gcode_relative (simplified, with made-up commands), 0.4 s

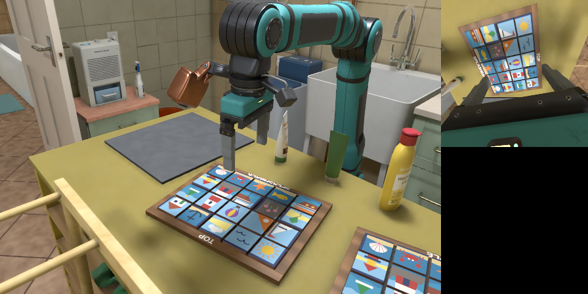R 746 103 190, -3 0 -100, 98 20 -3, 109. Camera 1180 494 507, -60 -64 -47, -73 68 1

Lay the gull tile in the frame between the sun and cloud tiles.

G91 G1 X-7.3 Y-6.7 Z-0.8 A0.3 B-0.5 C0.0 S109.5
